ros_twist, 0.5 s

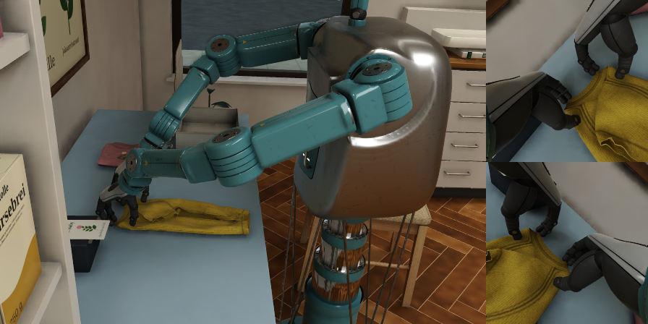R 582 -58 18, -8 13 -99, 99 15 -6, 39, tips 15 20 124, 21 74 125, 4 74 125. L 594 47 18, -11 -11 -99, -95 30 7, 39, tips 15 -20 124, 21 -74 125, 4 -73 125. Base. Camera 372 1104 710, -7 -90 -44, -100 5 5

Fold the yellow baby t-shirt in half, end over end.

right_twist: {linear: {x: -0.009, y: -0.002, z: -0.004}, angular: {x: 0.00, y: 0.00, z: 0.00}}
right_gripper: {position: 0.017}
right_thumb: {thumb_x: 0.004, thumb_y: 0.040, thumb_z: -0.008}
right_index: {index_x: -0.002, index_y: -0.025, index_z: -0.004}
right_middle: {middle_x: 0.000, middle_y: -0.013, middle_z: -0.003}
left_twist: {linear: {x: -0.009, y: 0.004, z: -0.005}, angular: {x: 0.00, y: 0.00, z: 0.00}}
left_gripper: {position: 0.016}
left_thumb: {thumb_x: 0.002, thumb_y: -0.042, thumb_z: -0.008}
left_index: {index_x: -0.002, index_y: 0.025, index_z: -0.004}
left_middle: {middle_x: 0.000, middle_y: 0.013, middle_z: -0.003}
cmd_vel: {linear: {x: 0.000, y: 0.000}, angular: {z: 0.000}}
